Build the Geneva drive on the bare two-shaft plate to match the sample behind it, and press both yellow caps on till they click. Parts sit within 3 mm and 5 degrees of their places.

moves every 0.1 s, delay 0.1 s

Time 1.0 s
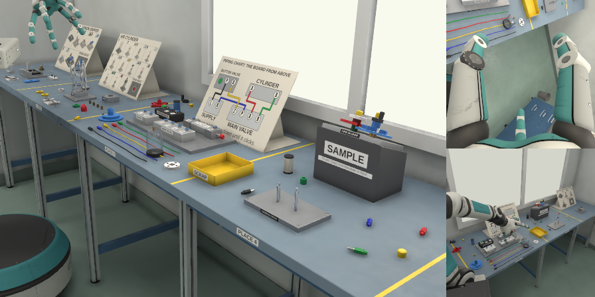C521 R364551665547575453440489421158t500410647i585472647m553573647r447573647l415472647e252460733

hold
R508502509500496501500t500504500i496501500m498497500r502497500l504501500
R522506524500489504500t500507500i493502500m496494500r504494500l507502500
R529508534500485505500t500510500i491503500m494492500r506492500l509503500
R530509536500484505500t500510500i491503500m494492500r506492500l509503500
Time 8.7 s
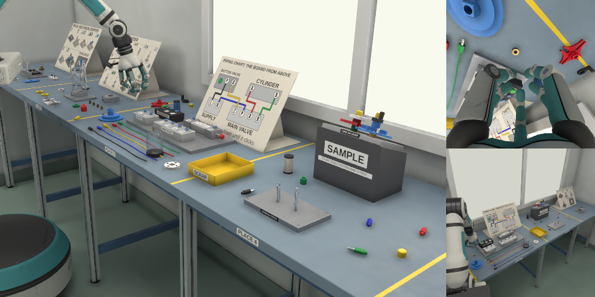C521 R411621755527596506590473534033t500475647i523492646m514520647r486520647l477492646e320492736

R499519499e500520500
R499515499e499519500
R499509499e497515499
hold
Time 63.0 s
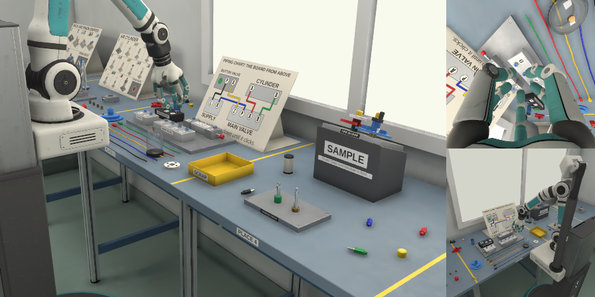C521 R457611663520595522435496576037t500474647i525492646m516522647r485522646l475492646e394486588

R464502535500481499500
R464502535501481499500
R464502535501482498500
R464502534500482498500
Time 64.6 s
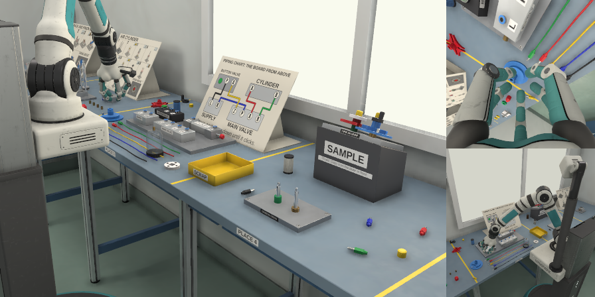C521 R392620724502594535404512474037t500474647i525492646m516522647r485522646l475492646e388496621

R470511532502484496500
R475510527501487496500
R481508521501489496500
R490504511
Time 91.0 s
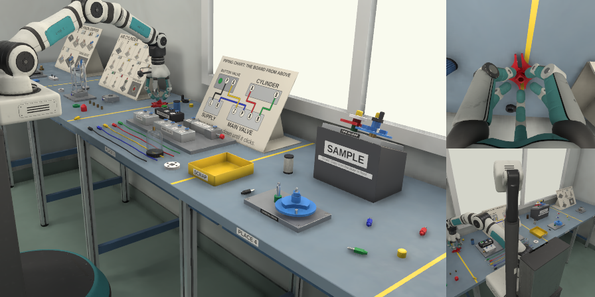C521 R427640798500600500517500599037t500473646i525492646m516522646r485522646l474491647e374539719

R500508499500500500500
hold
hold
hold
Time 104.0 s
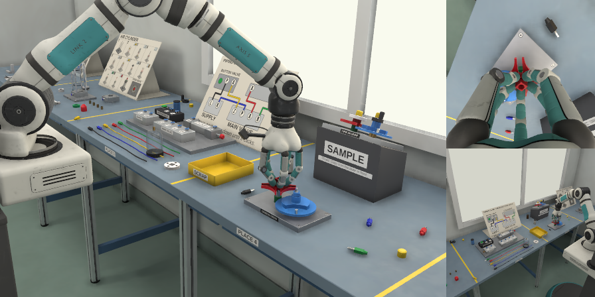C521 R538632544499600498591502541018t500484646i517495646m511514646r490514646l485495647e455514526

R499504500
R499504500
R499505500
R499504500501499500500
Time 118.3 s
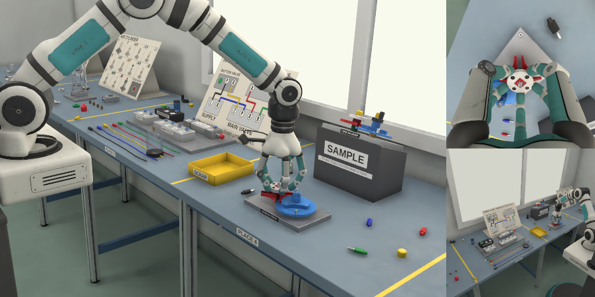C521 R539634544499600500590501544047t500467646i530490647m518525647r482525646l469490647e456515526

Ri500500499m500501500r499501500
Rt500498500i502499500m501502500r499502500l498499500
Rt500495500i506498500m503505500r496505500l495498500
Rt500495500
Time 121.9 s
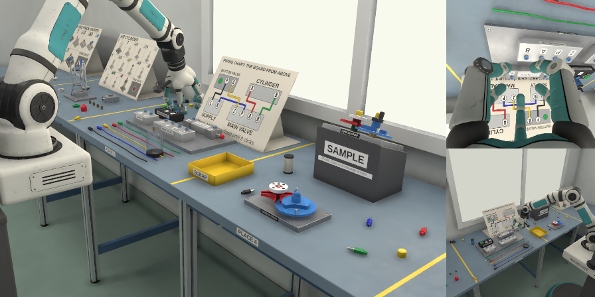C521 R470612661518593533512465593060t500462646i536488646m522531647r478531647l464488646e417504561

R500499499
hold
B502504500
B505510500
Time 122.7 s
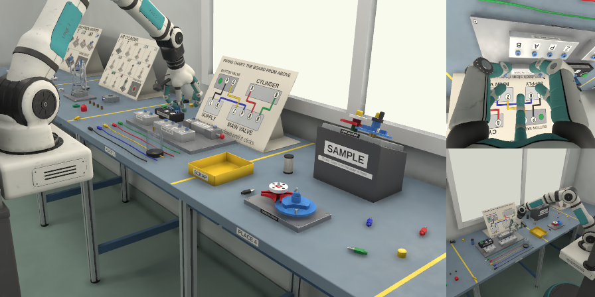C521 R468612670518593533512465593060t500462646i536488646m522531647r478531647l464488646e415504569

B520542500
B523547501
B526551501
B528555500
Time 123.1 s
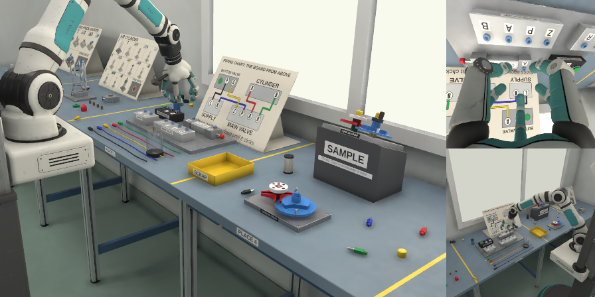C521 R463612691518593533512465593060t500462646i536488646m522531647r478531647l464488646e411504588

B529558500
B530560501
B530562501
B531564500
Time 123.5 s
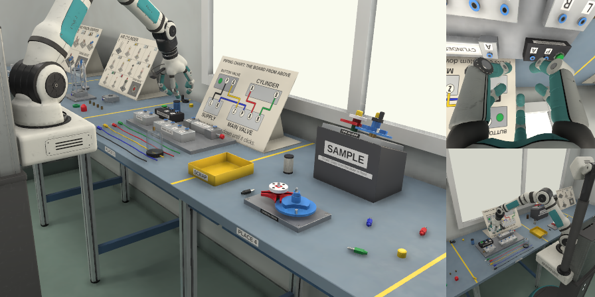C521 R457612719517593533512465593060t500462646i536488646m522531647r478531647l464488646e405504616

B532564500
B531563501
B530561501
B529559500
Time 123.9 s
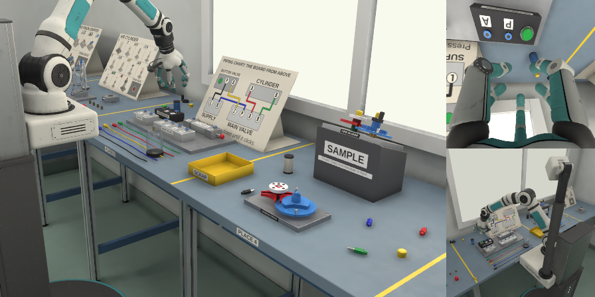C521 R451612750517593533511465593060t500462646i536488646m522531647r478531647l464488646e399504646

B528556500
B526552500
B524548500
B522544500
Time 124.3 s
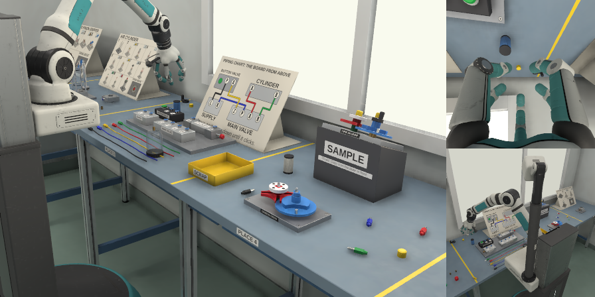C521 R445612776517593533511465593060t500462646i536488646m522531647r478531647l464488646e393504673

B519538501
B516532501
B513526500
B510520500
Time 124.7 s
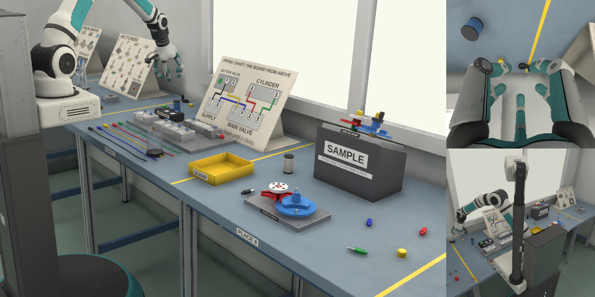C521 R441612794517593533511465593060t500462646i536488646m522531647r478531647l464488646e389504692

B506513500
hold
hold
hold
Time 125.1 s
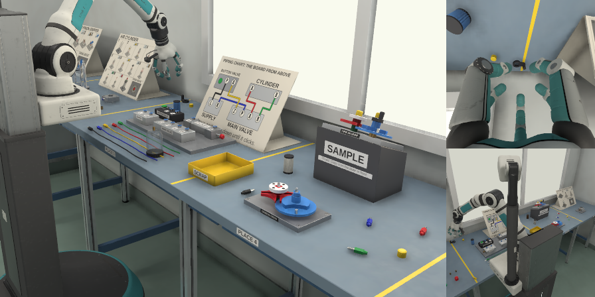C521 R440612799517593533511465593060t500462646i536488646m522531647r478531647l464488646e388504699

hold
hold
R505510505497500501500t500502500i498501500m498497500r502498500l502501500
R511521510494499502500t500505500i495501500m496496500r503496500l504502500
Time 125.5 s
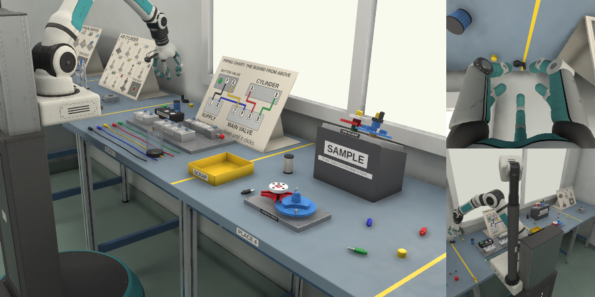C521 R441612799517593533511465593060t500462646i536488646m522530647r478531647l464488646e388504699

R516532515491498503500m497496500
R518537518490498503500t500505500i495501500m498497500r503496500l504501500
R516539516490499504500t500502499i496501499m497496498r502497499l504501499
R512537512491499503500t500506498i492503497m494492496r505492497l509503497
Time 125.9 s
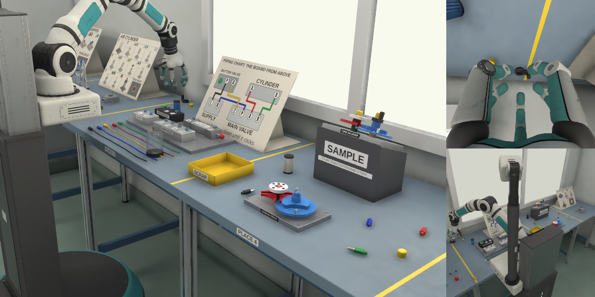C521 R448627806512597519510480597049t500468646i531490646m519526647r481526647l469490646e395519711

R508530508493499502500t500500501i500501500m499499500r500499500l501500500
R504521504495499502500t500503500i497501499m498497499r502497499l503501499
R502510501t500498501i503499502m503504502r498503502l496499502
hold
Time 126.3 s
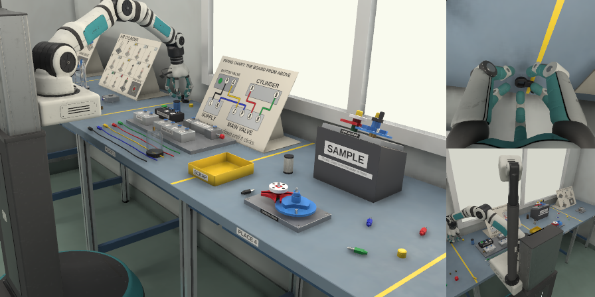C521 R451640809508599509510490599041t500470646i528491645m516522645r483523645l473491645e401536721

R500499499
hold
Rr500501500
hold
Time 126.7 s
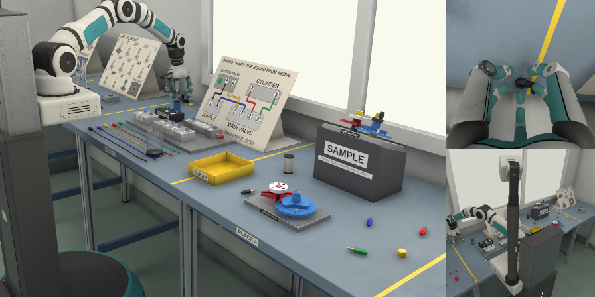C521 R451640809508599509510490599047t500469646i530490647m518525646r482526647l470490647e401537721

hold
hold
hold
R500498498
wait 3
R499502499498500501500
R499506499497500502500
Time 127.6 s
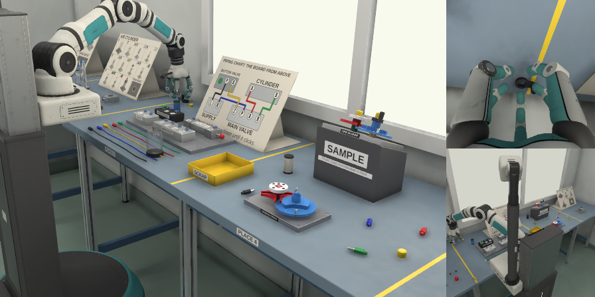C521 R451640809508599509510490599047t500469646i530490647m518525646r482526647l470490647e401537721

R500509499497500503500
R500509499497500503500
R500507499
R500505499
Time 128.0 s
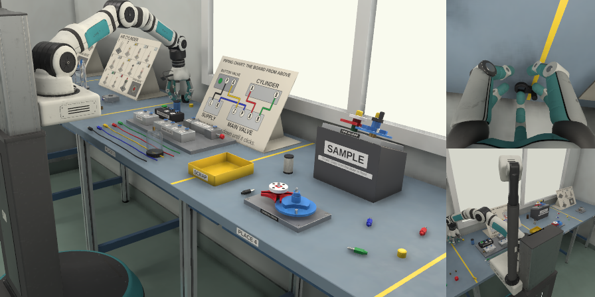C521 R451644809504600504510495599047t500469646i530490647m518525646r482526647l470490647e402543723

R499502498
R497501496
R494499494
R492499491
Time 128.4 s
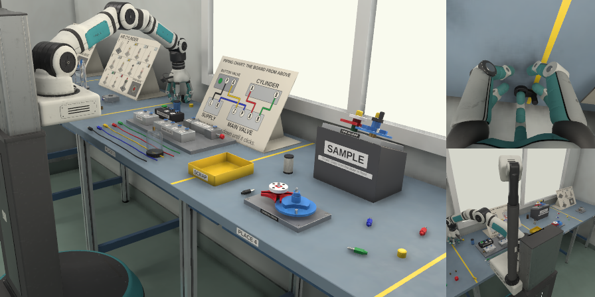C521 R450646809504600504510496599047t500469646i530490647m518525646r482526647l470490647e402543723

R490498489
R489498488
R489498489
R491499490
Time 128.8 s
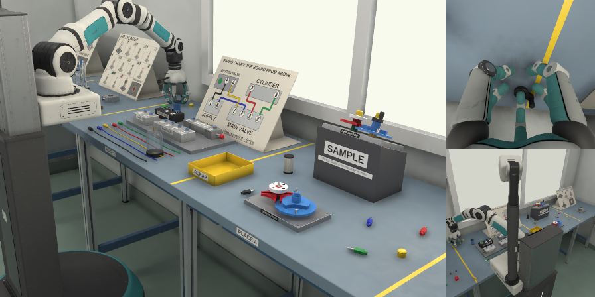C521 R446646805504600504510495599047t500469646i530490647m518525646r482526647l470490647e400537721

R494498492
R497495496
R499490498499500501500
R502485501498499502500
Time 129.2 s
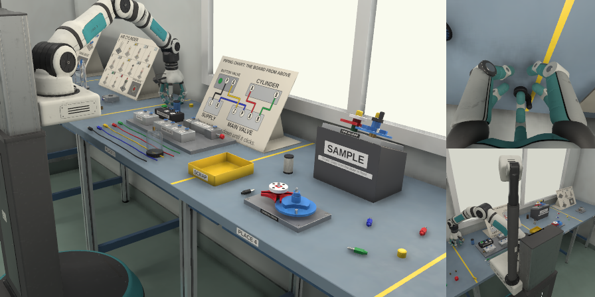C521 R443645802504600504510495599047t500469646i530490647m518525646r482526647l470490647e399533720

R507483507497497503500
R511484511497495503500
R510487511498493502500
R507490508499492500500
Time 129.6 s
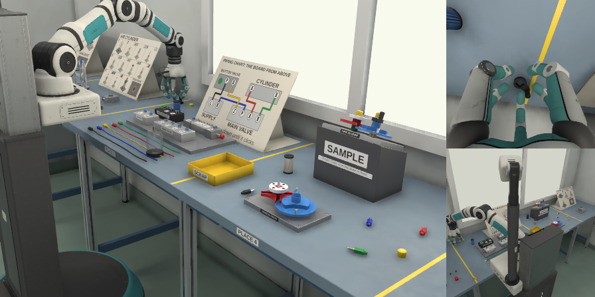C521 R446639805500600500506500600047t500469646i530490647m518525646r482526647l470490647e401537721

R504494503500494500500
R501497500
hold
hold
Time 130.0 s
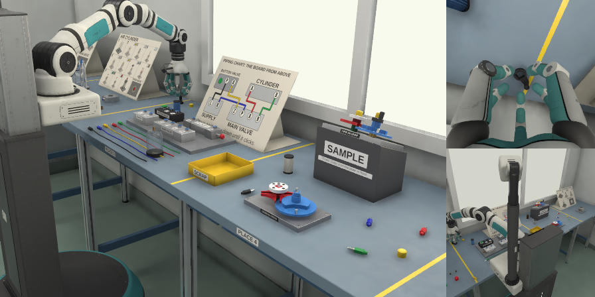C521 R448636808500600499498501600047t500469646i530490647m518525646r482526647l470490647e402541723

hold
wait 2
R503503502501502500500
R505508504501503500500
R504516502500502500500
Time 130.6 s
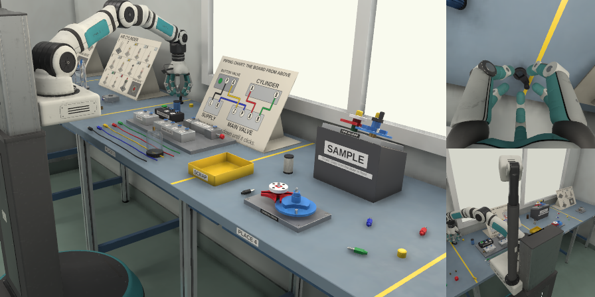C521 R449638809500600500499500600047t500469646i530490647m518525646r482526647l470490647e402542723

R501520500
R500518499
R500512499
R500505499
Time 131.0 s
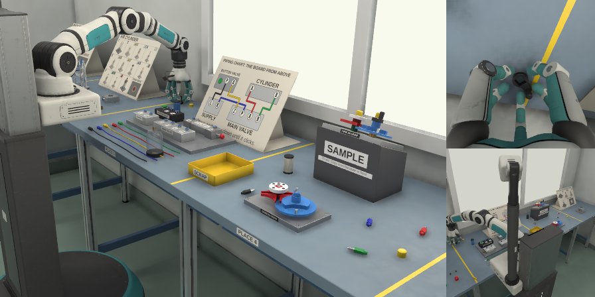C521 R449646809500600500500500600047t500469646i530490647m518525646r482526647l470490647e403548725

hold
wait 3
Rt500503500i496501500m498498500r502497500l504501500
Rt500504500i495502500m497496500r503495500l505501500
Rt500504500i495502500l505502500
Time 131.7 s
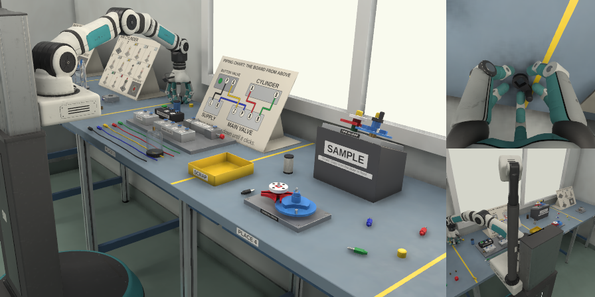C521 R449647809500600500500500600046t500469646i529491647m518525646r482525647l470491647e403549725

Rt500504500i495502500m497496500r503495500l505502500
Rt500504500i495502500m497496500r504495500l505502500
Rt500504500i495502500m497496500l505502500
Rt500500501i494502500m500501500r501500500l506502500
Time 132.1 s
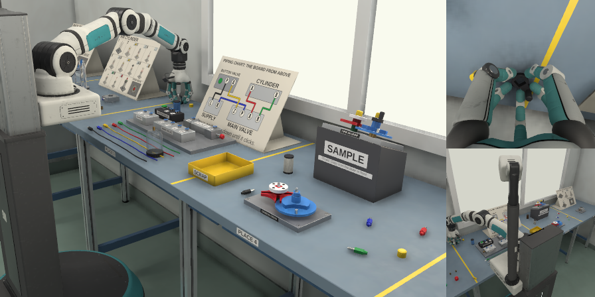C521 R449647809500600500500500600035t500474646i523493647m515521647r485520647l476493647e403549725

Rt500499500i499500499r500501499l503501499
Rt500504498i493502496m495494497r506493496l506501497
Rt500508496i488503494m492489495r509489494l511503494
Rt500511495i484505492m490486493r511486492l514504492
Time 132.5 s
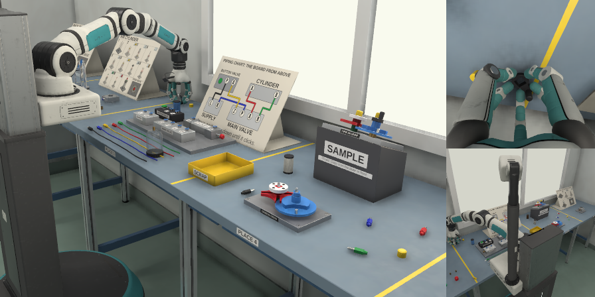C521 R449647809500600500500500600034t500475647i522493647m515521647r485519647l479494647e403549725

Rt500509496i484504492m490490494r510490493l514504492
Rm490493495l514503493
Ri484503492r510492494l514502493
Ri484502492r511492494
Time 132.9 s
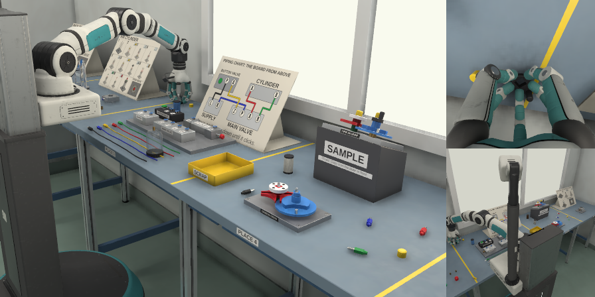C521 R449647809500600500500500600027t500478646i521494647m515516646r486515646l480495646e403549725

Rm490493494l514501493
hold
R499492498501501499500
R499480496503504498500
R499469492506508497500i484501493m489494495
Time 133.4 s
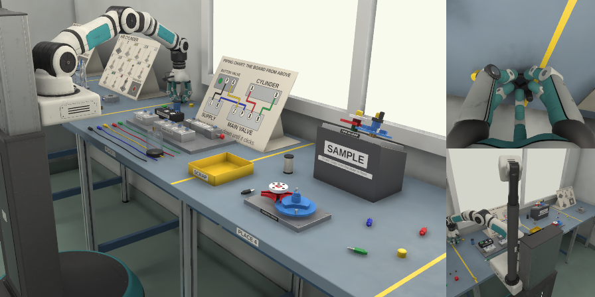C521 R449645809501600501502499600027t500478646i521494647m514516646r486516646l480494646e403548725

R499465485509512496500
R500465479512515495500i484501492r512493494l514500494
R504466470514517495500
R507467463514519495500
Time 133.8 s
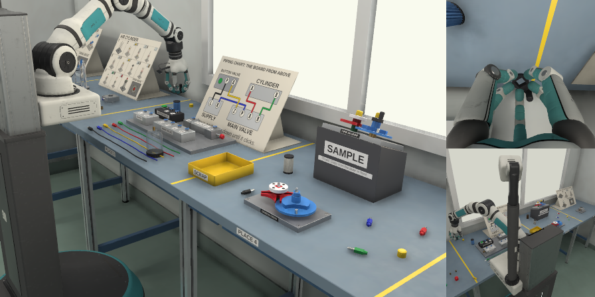C521 R450630803509598515520483596027t500478646i521494647m514516646r486516646l480494646e399526715

R510470457514520496500i484501492m488494494l515500493
R512474453513520497500
R514478451508520500500
R515481451503521503500
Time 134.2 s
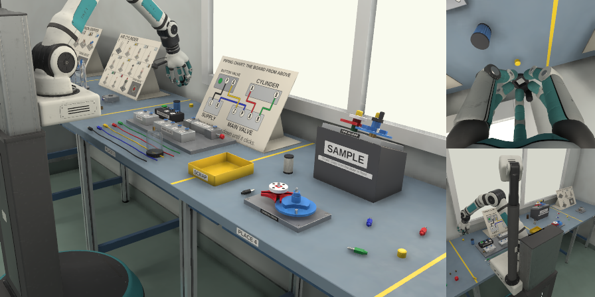C521 R455618784521593530546463581027t500478646i521494647m514517646r486516646l480494646e394505697

R516484451502521505500
R517485450502520505500i484500492m488495495r513494494l515500493
R517487449502521504500
R518488449502521504500
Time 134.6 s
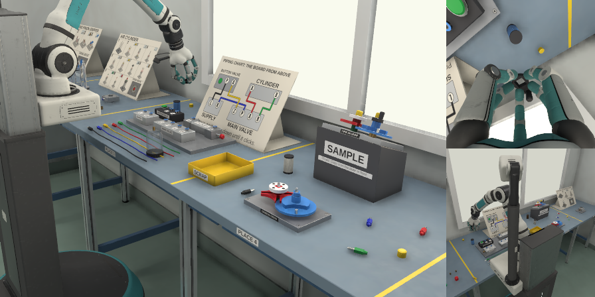C521 R463611763524593527571464560027t500478646i521494647m514517646r486516646l480494646e391497684

R518490450502521503500
R519491450502521503500
R519493449502521503500
R519493449502520503500t500507497i483499492m487495494r514494494l515499493
